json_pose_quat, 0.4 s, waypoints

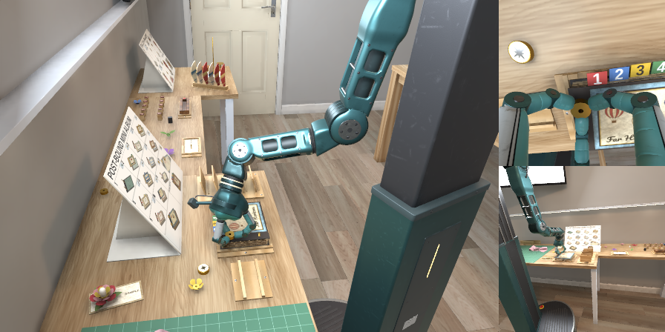R 189 320 26, 0 -2 -100, 54 -84 1, 20, tips 0 -20 136, 16 9 135, -15 9 136. Base. Camera -493 643 709, 75 -42 -52, -48 -88 1
{"arm": {"position": [0.189, 0.320, 0.026], "rotation": [0.007, 0.960, 0.281, -0.004], "gripper": 0.020, "thumb": [0.000, -0.020, 0.136], "index": [0.016, 0.009, 0.135], "middle": [-0.015, 0.009, 0.136]}, "base": [0.000, 0.000, 0.000]}

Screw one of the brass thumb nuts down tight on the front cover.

{"arm": {"position": [0.189, 0.321, 0.028], "rotation": [0.002, 0.999, -0.051, 0.000], "gripper": 0.005, "thumb": [0.000, -0.015, 0.133], "index": [0.012, 0.006, 0.133], "middle": [-0.012, 0.005, 0.133]}}
